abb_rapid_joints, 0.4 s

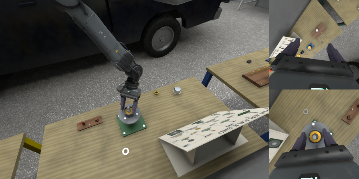R joints 33 89 -104 119 -2 -55 -34, 211 -529 153, 27 -44 -86, -86 -52 0, 57. L joints -25 136 32 94 -69 39 -124, 518 386 634, 18 -10 -98, -94 -31 -14, 94. Torso joints 615. Base. Camera 545 -673 696, -58 34 -74, 58 81 -8
T_ROB_R: MoveAbsJ [33.0,89.5,-104.3,118.6,-2.2,-55.4,-33.7], vmax, fine, tool0;
T_ROB_R: g_MoveTo 57.3;
T_ROB_L: MoveAbsJ [-25.1,135.7,31.6,93.7,-69.2,39.1,-124.2], vmax, fine, tool0;
T_ROB_L: g_MoveTo 94.0;
Set_torso [615.0];
Set_base [0.0,0.0,0.0];

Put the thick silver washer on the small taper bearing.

T_ROB_R: MoveAbsJ [34.3,91.9,-102.5,121.5,-7.8,-56.8,-29.2], vmax, fine, tool0;
T_ROB_R: g_MoveTo 54.3;
Set_base [0.1,-0.1,0.0];
